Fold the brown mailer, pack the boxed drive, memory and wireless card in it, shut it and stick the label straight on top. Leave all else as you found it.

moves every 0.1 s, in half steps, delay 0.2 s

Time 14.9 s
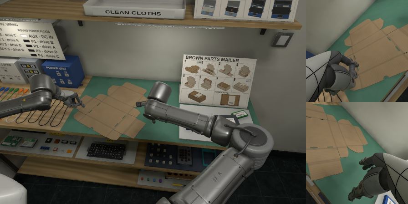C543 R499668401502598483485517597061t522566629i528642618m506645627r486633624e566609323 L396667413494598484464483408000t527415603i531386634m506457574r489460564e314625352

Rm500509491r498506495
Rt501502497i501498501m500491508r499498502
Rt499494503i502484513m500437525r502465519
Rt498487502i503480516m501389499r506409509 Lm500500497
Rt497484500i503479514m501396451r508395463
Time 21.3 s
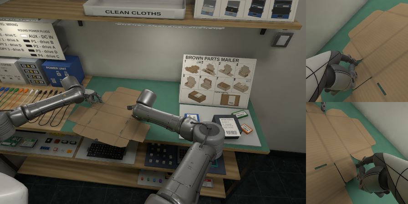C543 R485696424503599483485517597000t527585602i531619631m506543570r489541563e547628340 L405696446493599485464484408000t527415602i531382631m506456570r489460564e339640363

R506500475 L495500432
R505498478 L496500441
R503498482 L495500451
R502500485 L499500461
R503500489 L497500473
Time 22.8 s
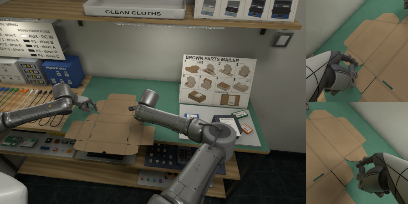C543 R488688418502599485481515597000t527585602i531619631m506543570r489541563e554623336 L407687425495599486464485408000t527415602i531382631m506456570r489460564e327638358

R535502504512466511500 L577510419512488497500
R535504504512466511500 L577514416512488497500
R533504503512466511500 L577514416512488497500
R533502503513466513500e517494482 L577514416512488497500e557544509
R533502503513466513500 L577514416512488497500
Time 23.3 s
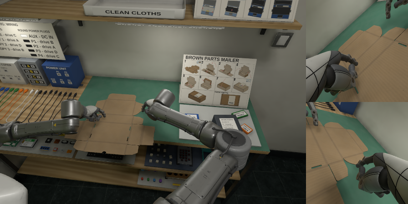C543 R497688420495600495451502587000t527585602i531619631m506543570r489541563e561623328 L426689405498600497475497403000t527415602i531382631m506456570r489460564e334649358

R535502504514466510500 L576512417512490497500
R534504505514466510500 L576514417512490497500
R534502505512466511500 L576514417512488497500e593546501
R533502503512464511500 L572512420511488498500e593540498
R532502502512464511500 L545506448507494500500e563524499
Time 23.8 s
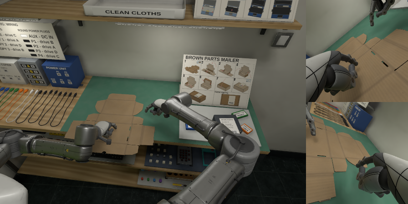C543 R505689422485599504428486568000t527585602i531619631m506543570r489541563e564625325 L446692384502600509486509401000t527415602i531382631m506456570r489460564e354661359

R530502503512464511500 L516502481503498501500e523508500
R529502505512464511500 L499500498
R528502506512466511500
R531504504511466510500
R531504504512466509500
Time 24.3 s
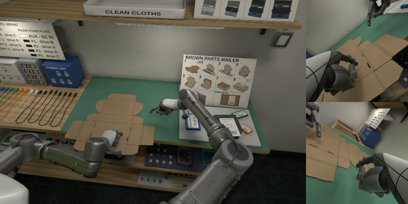C543 R513690423472596508413471540000t527585602i531619631m506543570r489541563e560635327 L452694378501599512489512401000t527415602i531382631m506456570r489460564e362665358

R517502501508478505500
R503500498
R498496497
hold
R498498497500500500500
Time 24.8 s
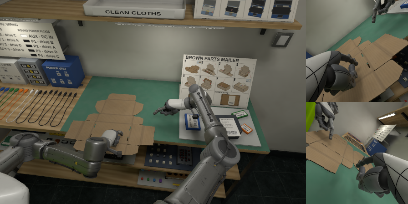C543 R517691424467594509409466524000t527585602i531619631m506543570r489541563e555637332 L452693378501599512489512401000t527415602i531382631m506456570r489460564e362664358

hold
L497500499
hold
hold
hold
R499496498 Li500497499m500501500
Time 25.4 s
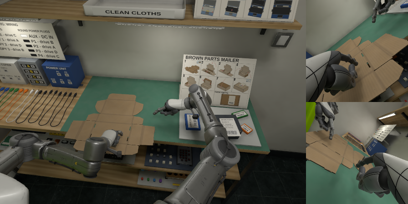C543 R517691424467594509409466524000t527585602i531619631m506543570r489541563e555637332 L452694378501599512489512401000t527415602i531382631m506456570r489460564e362665358

Lt500496501i499490495m500503514r500502507
Lt502487501i499475485m500479554r499495540
Lt503482499i498472480m499420563r495449566
Lt503484496i498479484m499383529r493396543
Lt501493497m499404492r493395505
Lt501497498i500493493r496437480
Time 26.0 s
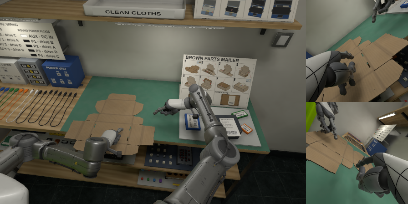C543 R518691424467594509409466524000t527585602i531619631m506543570r489541563e554637332 L452694378501599512489512401013t530399603i529352612m505386638r485413631e362665358

Lt500498499m500488491
Lm500491491r500491491
Rt500501500i500502499m501500500 Lt500499499m500494493
Rt500503501i499512494m500497514r500498507 Lr500495495
Rt502512501i498520489m499521554r499504538 Lr500497498
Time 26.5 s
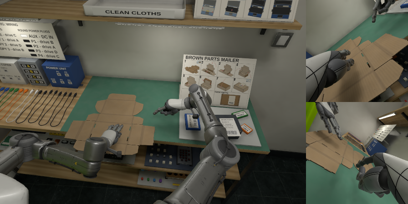C543 R518691424467594509409466524000t527585602i532619631m506543570r489541563e554637332 L452694378501599512489512401038t531395601i529345605m504336612r481346607e362665358

Rt503516500i498529479m499580564r496548566
Rt503515498i498521483m499617529r492610539
Rt502509496i499512489m500596492r493606508 Lr500500499
Ri500507492m500544479r496563481 Lr500501500
Rm500512491 Lr500500499
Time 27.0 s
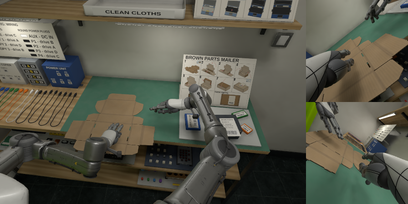C543 R518691424467594509409466524031t530602603i529650610m505649625r482634623e554637332 L452694378501599512489512401039t531395601i529345605m504335610r481343605e362665358

Rt500501499m500509491r500509491 Lr499500500
R495504496 L493522500
R492514498 L487564501500498500500r500500501
R489522497499500498500 L484582501e478532476
R487526499 L488562500503498498500e485520483
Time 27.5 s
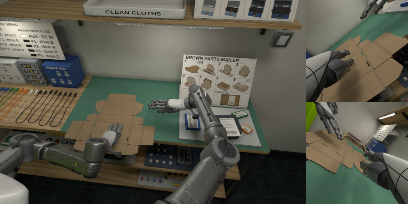C543 R517692424467594509409465524040t530604601i529655604m505666610r481656606e554638332 L451700378501599512489512401039t531395601i529345605m504335610r480343605e360667356

R488526500 L496534500508498497500r500500499
R490526499 L499520498515500498500r500499498
R490526499 L500518500521500499500t499502503m500500501r500500499
R487526499 L498518501522500498500
R487524499501500497500 L499518503522500498500t499504505m500500501r500501501
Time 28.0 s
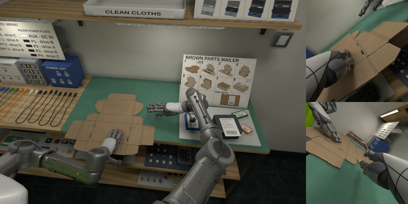C543 R515700425467594508409466524040t530605601i529655604m505666610r481656606e551642333 L450709379502598522490522403036t531392597i529345605m504334610r481343604e358672353

R490526499e483506511 L498518504522500498500t499503503
R490526499 L498518504522500498500t499503504m500502501
R490526499 L499518506522500498500t499504505m500503503
R472520501500498500500 L499514503518500498500t498506507m500500499
R443510507500494500500 L498508501e503498501
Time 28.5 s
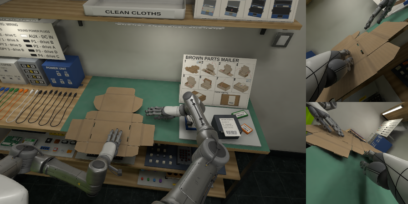C543 R512707425468594508409467524040t530605601i529655604m505666610r481656606e548645335 L450713381504591542491542410036t531392597i529345605m504335611r481344605e358675350

R420502512501492502500 Lt498506507
R414500513501492502500 Lt498506507
R413500512502490503500 Lt499505506
R413498512502490503500
R432500507501492502500i500500501e450498529 L496494498491500501500
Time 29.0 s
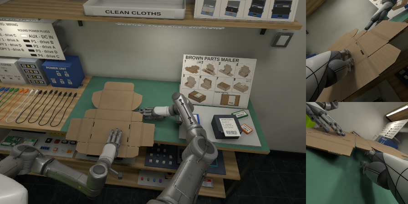C543 R494709428466594506408465518040t530605601i529655604m505666610r481656606e538647341 L450714382505589546491546412039t531395600i529345605m504333609r481344605e359675350

R464498503 L497480495478500502500t499504505m501501502
R490496499 L500466496467500504500t499504505
Ri499501499 L506460499463500504500t499504505m500502503
L511458503463500504500t500498498e512472523
L513460506463500504500t501496496e518470524
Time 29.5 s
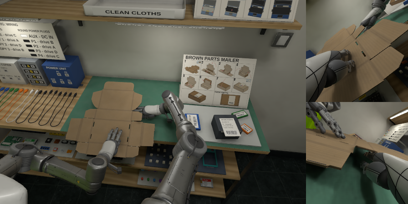C543 R486709430465593505408464514040t530605601i529655605m505666610r481656606e533647344 L450709381503596529490529405044t529399606i529345605m505333609r481344605e359672352

L510478505469500503500m501502502e513478518
L506508501479500501500
Ri501500500 L500534500
Ri502500499m500501499 L497550499491502501500m503505505
L497548499489502502500i500499499m504506507
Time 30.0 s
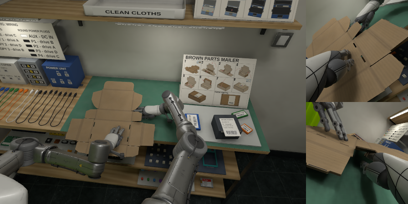C543 R486710430465594505408465515039t530605601i527654606m505666610r481656606e532647344 L453706380501600510491510401042t530396602i529345604m503329604r481343604e361669355

Ri503502496m500499500 Li500501500m504510512r500501502
Ri503503495m500499501 L497532502m505512515r500502503
Ri504504494 Li500503503m505513517r500503505
L497528502i500504504m505514517r500505506
Ri504506493 Lt499503504i500505505m506515518r500506508
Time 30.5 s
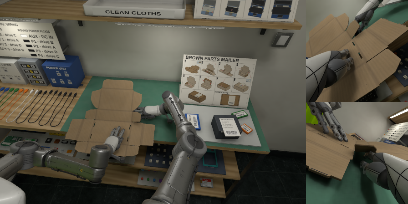C543 R486710429465594505408465515037t530605601i527650609m505666610r481656606e532647344 L453709380502599514491514401042t531393598i529342601m503327600r481340600e361671353

Ri503506493 Lm506515518r500507508
R494490499i503506492 Li500505504m506516519
R488472496500494500500i502507492 Lt499503504i500503503m507517519
R482454490500486496500 Lt499504504r501506507
R480446479501480490500 Li500504503m507519520
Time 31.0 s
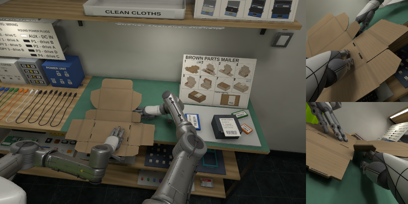C543 R486709429466594505407465514037t530605601i529650608m505666610r481656606e532647344 L453708381502599515491515402041t531394599i529343602m503329603r481341603e361671354

R486456466499478484500i503506494 Lt498507507i500504503m508520521r501506507
R495472458500484477500i503505494 Lt498508509i500504503m508520520
R499486453500490474500i503504495 Lt498507508i499505504
R500502455501494478500e539478483 Lt499504504i499503503m506519518r500505505
R499512456499494484500t500501499i506503496 Lt498508508m505520518
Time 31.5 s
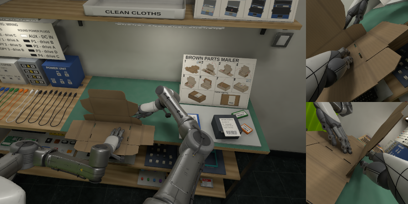C543 R484701421481598500402481502041t530604601i526658601m505666610r481656606e540640342 L453709381502599513491514401034t532391595i529347605m506333608r481344606e361671354

R497516464500494488500i505502497 Lt498508509i500501501m504520518r500505504
Rt500499502i502498503 Li499502503
Rt500499502i498495506 Lt497509512i500501502m503520518
R495512492t499497504i497497504 Li500501503m503520518r500505505
R496506509503492505500t499498503i497497504 Lt497509512i500501502m503520518
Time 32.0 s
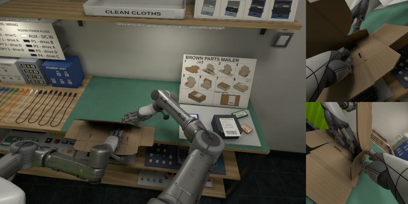C543 R485701417488599499401488503039t531607598i531659599m505666610r481656606e545637340 L453708381503599515491516402035t531392595i529347605m506334609r481345606e361671354

R497500530502494515500i499496505 Lt497510513i500502503
R498502539503502520500t499497504i500498503 Lt497510513m502520518
R497506537504510518500t499497504i503498503 Lr500504504
R501514535504518514500t500499501i502499501 Lt498509511i500500501
R503524531503524512500t500501499i502499501 Lt497512513i500499500m502519517r500503504
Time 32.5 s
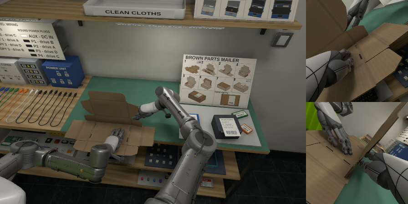C543 R484701423474597501403474506040t530604602i527654605m505666610r481656606e539641342 L453708381502599514491515401035t531393597i529348607m506335611r481346608e361671354

R503520520503518508500i502500500 Lt497513514i500498499
Ri501501499 Lr500502503
Lt496513514i500499499m501518517r500500501
Ri500501499 Lt496513515i500500499r500499500
Ri500501499 Lm501518516r500501501
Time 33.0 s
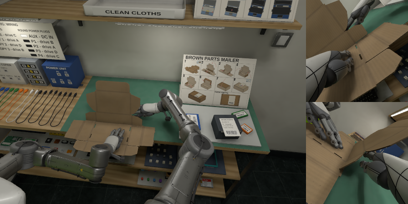C543 R484704428469595505406469516039t530604602i529654606m505666610r481656606e538645342 L453708381502599514491514401036t531393598i529346607m506335611r481346608e361671354

Ri500501499 Li500499498m501517516r499500500
R498502501 Lt496515515r500500499
Lt496516516m501517515
Lm501516515r500499498
R498500501 Lt496517517m500516514
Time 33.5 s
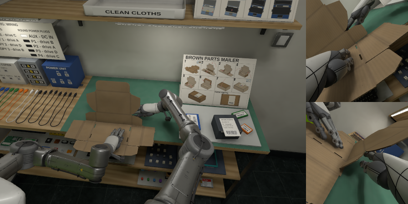C543 R484704428469595505406469516040t530604601i529655605m505666610r481656606e537645342 L453708381502599514491514401036t531393598i529345604m506335611r481346608e361671354

Lr500498497
Lt496518517r500498496
R518498498499502498500i499500499 L493516500479506504500t495519518r500498496
R557494493500506496500e529488486 L487480501480512505500r500497495e480470517
R591492488500508496500e546484476 L480460505482522504500m501514512r500496494e463454523
R604488482500510496500i501500500e548486475 L472466512486530504500t496517514m501512510r500497496
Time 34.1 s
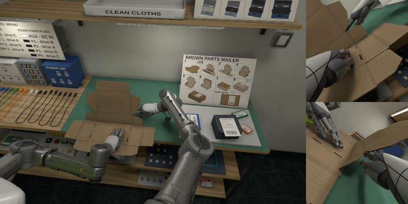C543 R485704428470595505406469517040t530604601i529655605m505666610r481656606e538645342 L453707381503599513490514401037t531394600i529345604m505336612r481346609e361671354

R597486477500510496500e545490470 L467482518490536504500t498508506m500506504
R585484470500510496500i500500501e547486466 L464490522496538500500t501496497m500497498
R564486455502508496500 L464496525497538499500t504485488m499487489
R533482432506506499500 L464498525497538499500t504485487m499485487
R505482410509504499500 L464496525499538498500r500497497
